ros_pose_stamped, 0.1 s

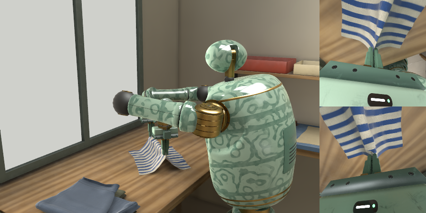R 614 -159 96, 1 0 -100, 67 74 0, 2. L 419 17 96, -1 0 -100, -68 -74 1, 2. Base. Camera -349 1257 685, 52 -82 -25, -84 -54 -1
right_pose: {position: {x: 0.6139, y: -0.1587, z: 0.0964}, orientation: {x: 0.361, y: 0.933, z: 0.000, w: 0.003}}
right_gripper: {position: 0.0021}
left_pose: {position: {x: 0.4189, y: 0.0168, z: 0.0964}, orientation: {x: 0.932, y: -0.363, z: -0.003, w: 0.002}}
left_gripper: {position: 0.0025}
base: {forward: 0.0000, left: 0.0000, turn_left: 0.000}

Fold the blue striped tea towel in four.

right_pose: {position: {x: 0.5966, y: -0.1699, z: 0.1194}, orientation: {x: 0.377, y: 0.926, z: 0.000, w: 0.003}}
right_gripper: {position: 0.0000}
left_pose: {position: {x: 0.4075, y: 0.0131, z: 0.1204}, orientation: {x: 0.925, y: -0.379, z: -0.003, w: 0.003}}
left_gripper: {position: 0.0000}
base: {forward: 0.0000, left: -0.0001, turn_left: 0.000}
